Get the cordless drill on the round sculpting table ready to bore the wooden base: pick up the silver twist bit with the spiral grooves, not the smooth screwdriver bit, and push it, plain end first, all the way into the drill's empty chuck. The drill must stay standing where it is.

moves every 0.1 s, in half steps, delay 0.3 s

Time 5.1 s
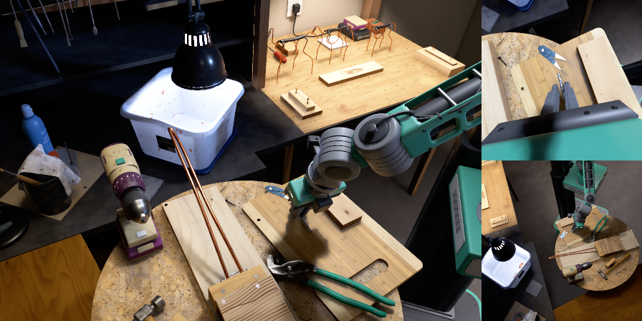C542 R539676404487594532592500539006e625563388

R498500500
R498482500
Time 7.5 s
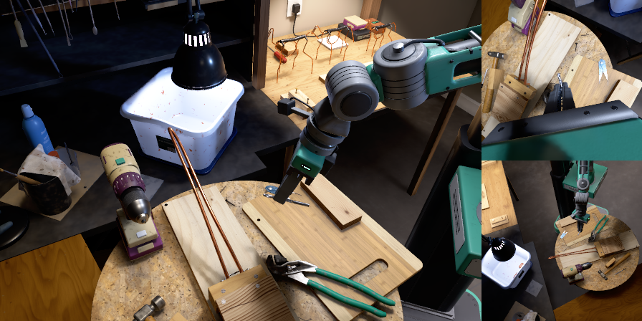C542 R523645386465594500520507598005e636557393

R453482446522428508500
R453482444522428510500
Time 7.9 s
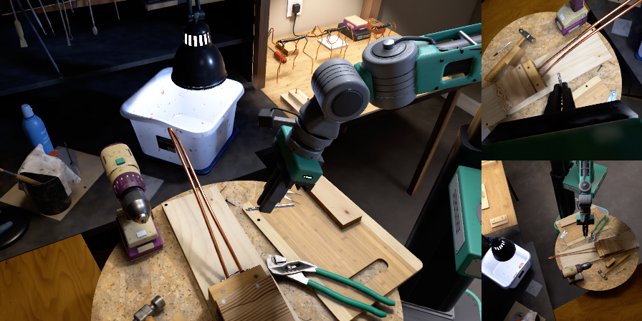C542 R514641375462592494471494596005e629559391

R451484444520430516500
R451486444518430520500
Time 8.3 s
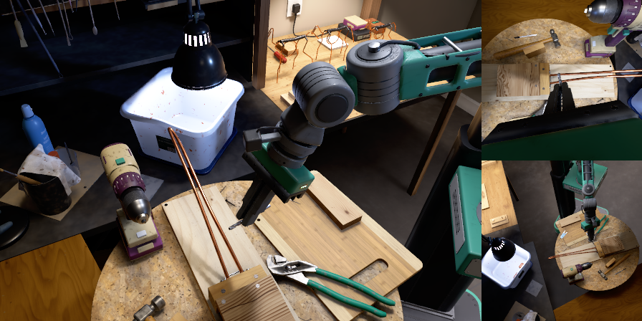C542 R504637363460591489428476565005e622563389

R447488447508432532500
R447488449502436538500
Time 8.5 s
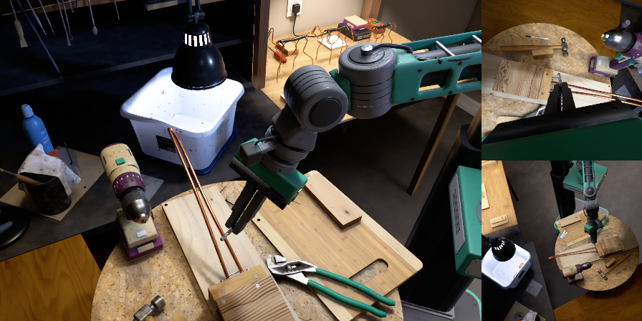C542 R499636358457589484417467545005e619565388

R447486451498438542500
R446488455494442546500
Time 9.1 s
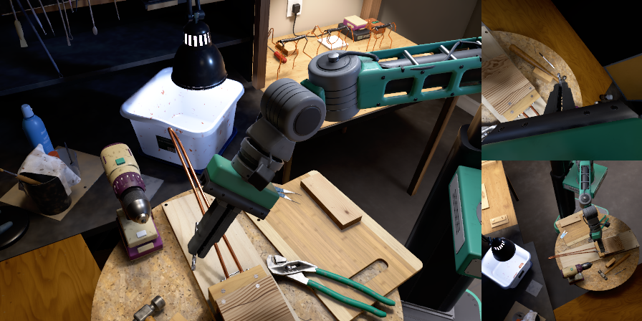C542 R485633344445572458423437494005e610571391

R464494510488470544500
R474496518490482528500
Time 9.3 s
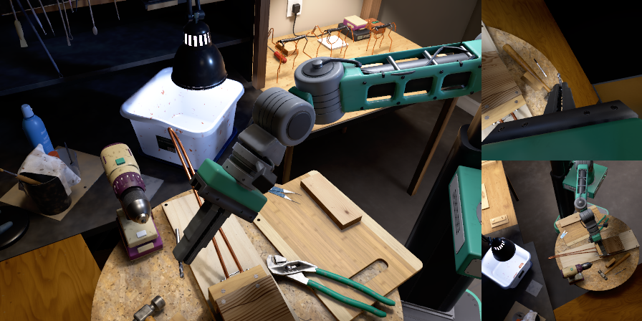C542 R480631342441559445437424485005e606575394

R480498522
R486500518
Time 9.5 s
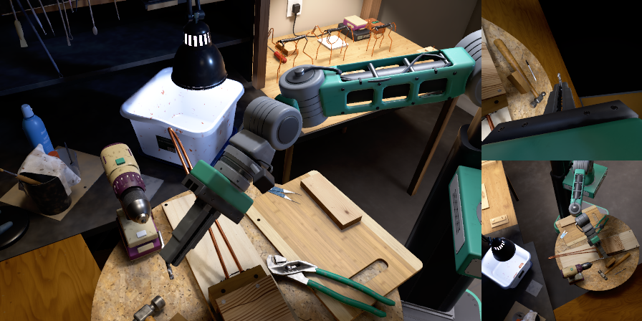C542 R475631342440545434457412480005e602580398

hold
R500500502
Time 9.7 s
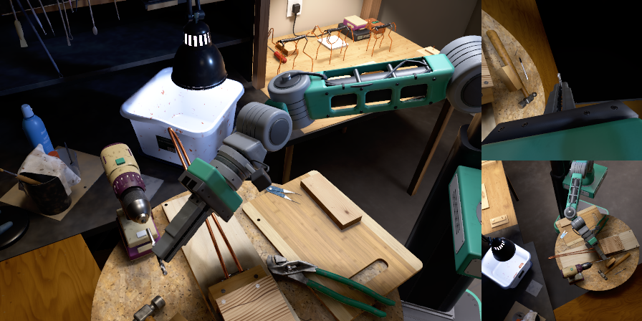C542 R473631344440540431462409481005e599584400

hold
hold
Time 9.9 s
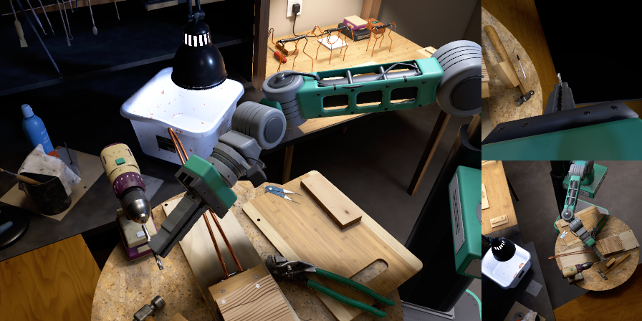C542 R472631345440540431462409481005e598585401

R502504508
R502510514
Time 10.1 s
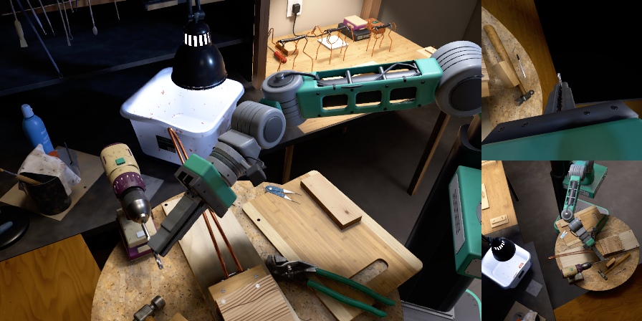C542 R472631345440540431462409481005e598585401

R500510516500498500500
R498506512
R496502510
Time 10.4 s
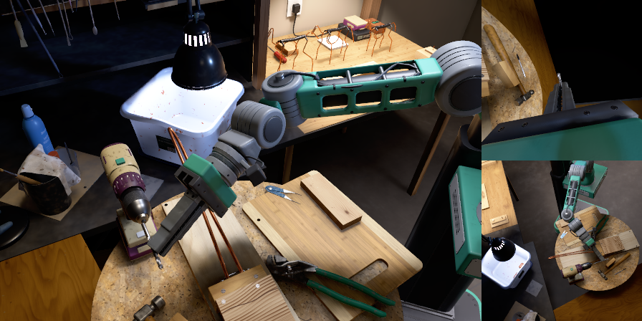C542 R472631346440540431462409481005e598585401

R496498508
R498498506
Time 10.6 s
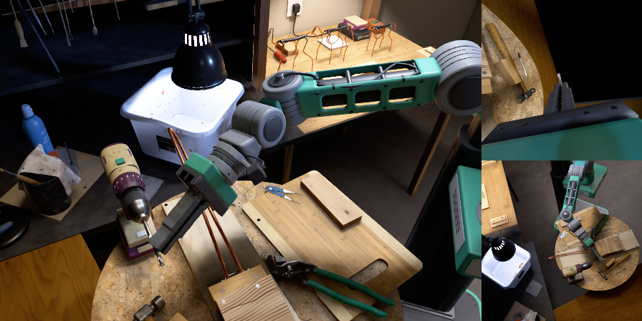C542 R472632348440540430462409481005e598586402

hold
hold
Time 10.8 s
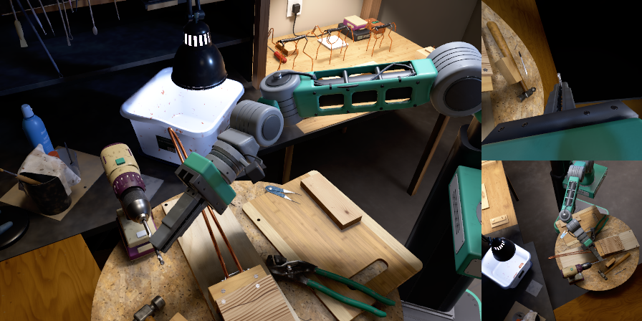C542 R472632348440540430462409481005e597586402

R500500500
hold
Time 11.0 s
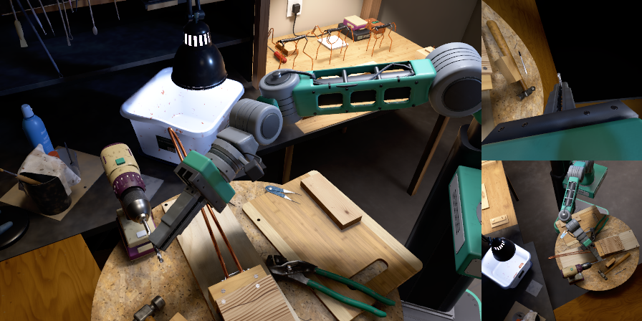C542 R471632349440540430462409481005e597586403

R498500506
R494500514
R490500520
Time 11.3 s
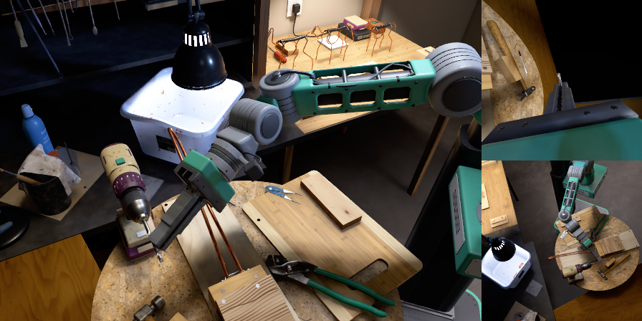C542 R471632349440540430462409481005e597586403

R488500524
R488500520
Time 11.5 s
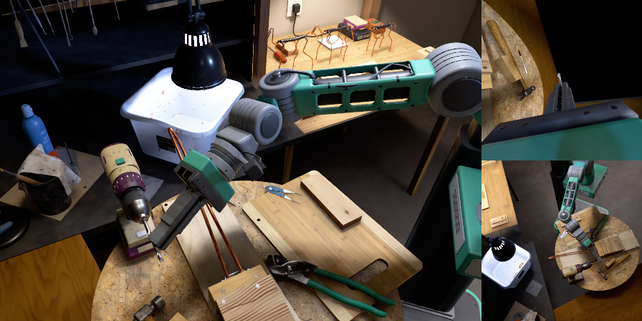C542 R471632350440540430462409481005e597587403

R492500516
R496500510
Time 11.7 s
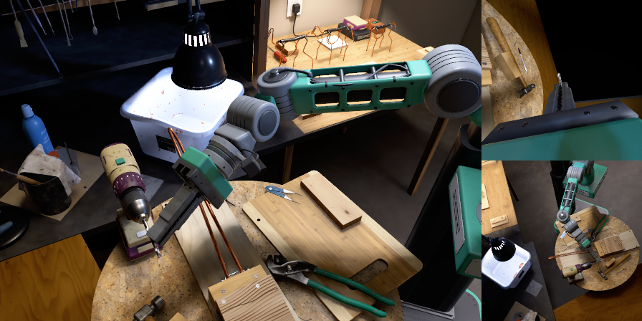C542 R470632352441540430462409481005e596589404

R498498504
hold
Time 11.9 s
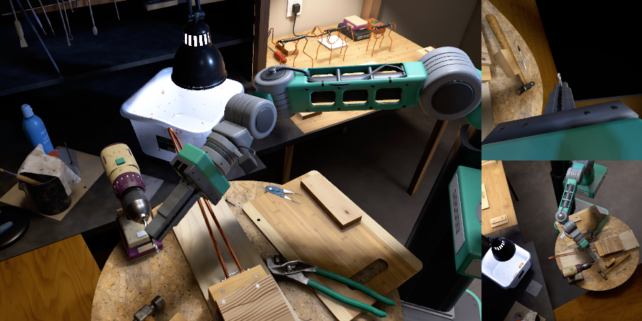C542 R469632354440540430462409481005e595590405

hold
hold
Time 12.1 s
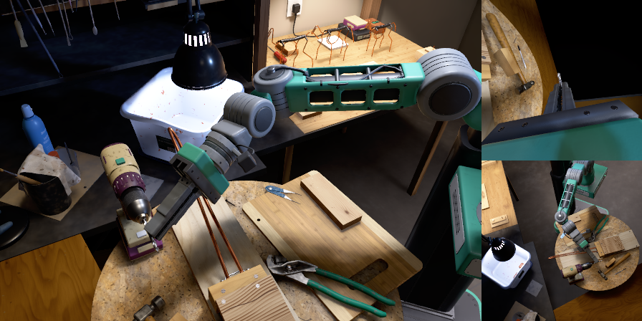C542 R469632354441540430462409481005e595591405

R498500502502502502521
hold
hold
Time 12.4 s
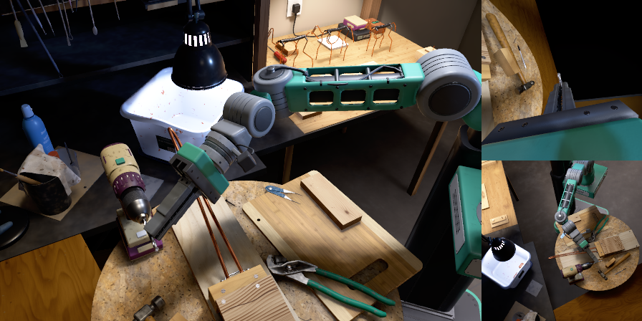C542 R469632354441540430462409481005e594591405

R500498504500500500500
R500498502
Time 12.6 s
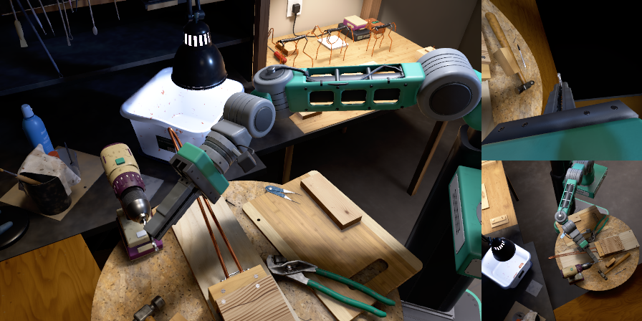C542 R469632354440540431463409480005e595590405

hold
R500500498
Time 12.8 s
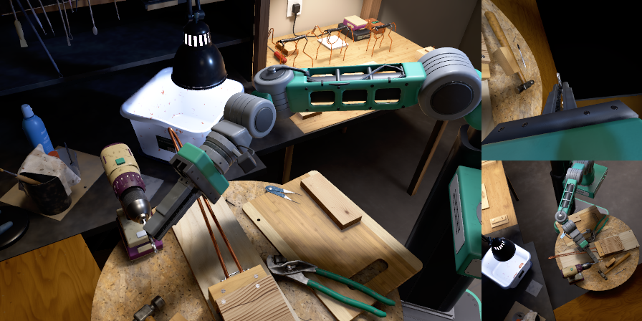C542 R468632355440540431463409480022e595590405

hold
R508496506
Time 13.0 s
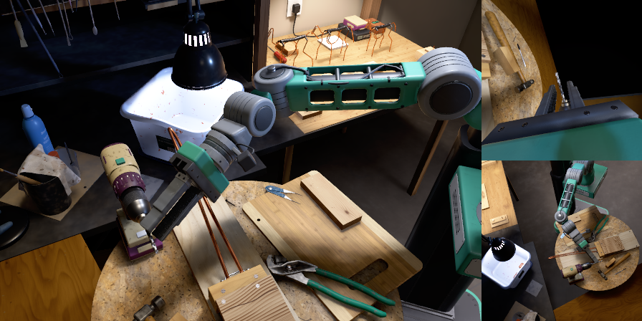C542 R468632355440540431463409480026e595590405

R520488514
R540478524
R558468525
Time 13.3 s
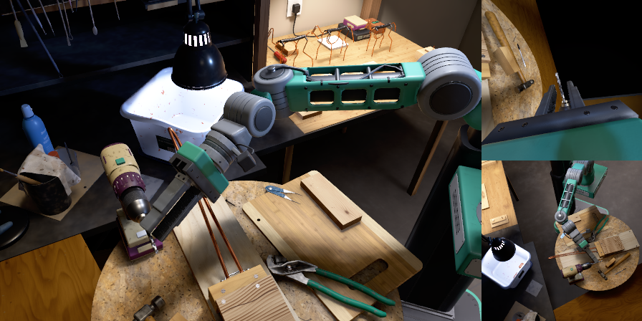C542 R468632355440540431463409480026e595590405

R572462517
R578460505
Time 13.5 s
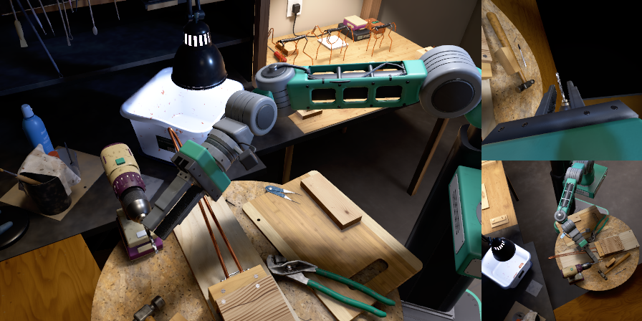C542 R471631356440540431463409480026e598586406

R570466495
R552476491
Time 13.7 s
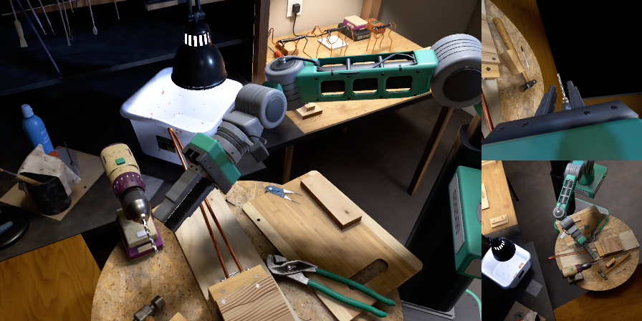C542 R477627359440539431463409480026e604579407

R530486494
R514494498
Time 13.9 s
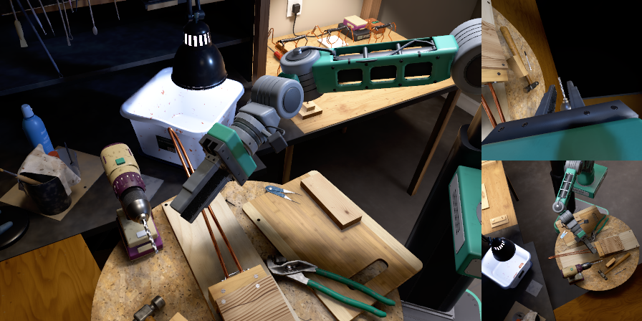C542 R485624359440539431463409481026e611573406

hold
hold
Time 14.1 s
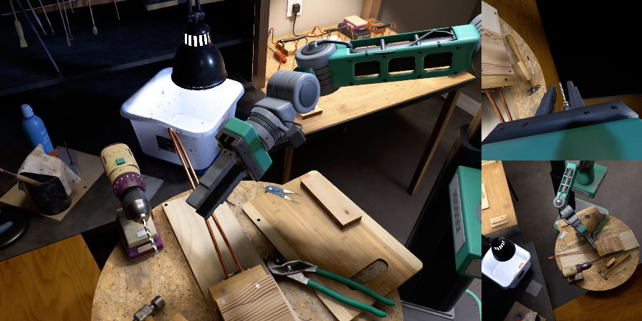C542 R489621358440539431463409480026e614570405

hold
hold
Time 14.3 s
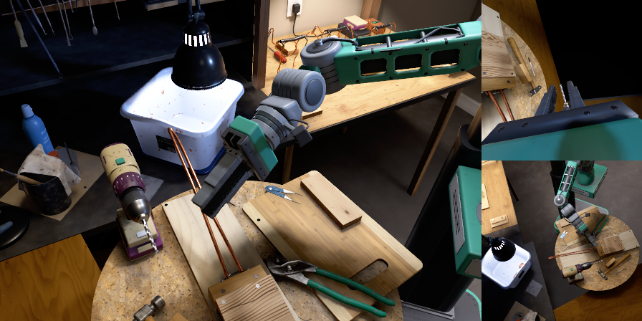C542 R490621358440540431463409480026e614570405

hold
hold
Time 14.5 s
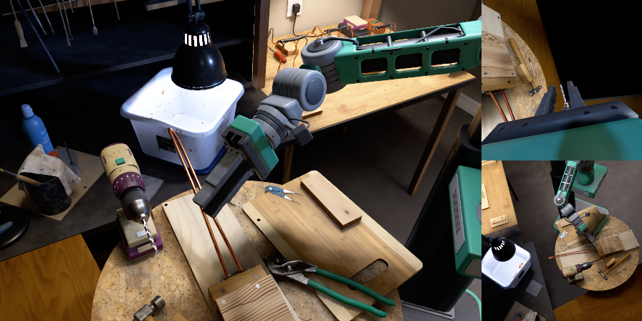C542 R490621358440540431463409480026e614570405

hold
hold
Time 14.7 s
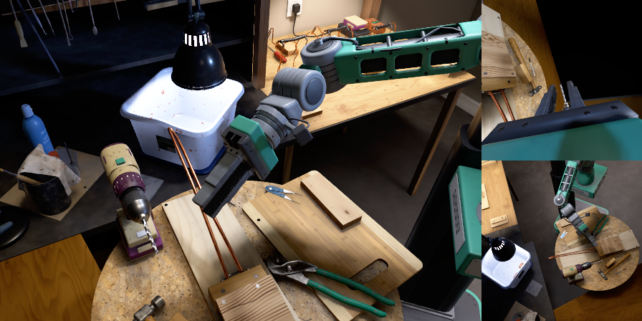C542 R490621358440540431463409480026e614570405

hold
hold
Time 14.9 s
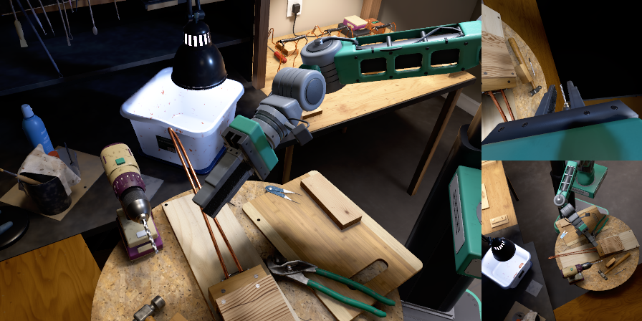C542 R490621358440540431463409480026e614570405

hold
hold
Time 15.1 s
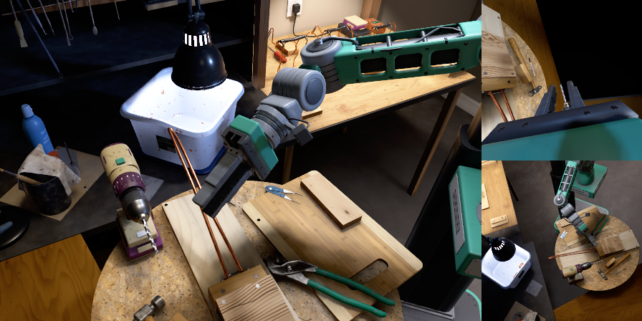C542 R490621358440540431463409480026e614570405

done
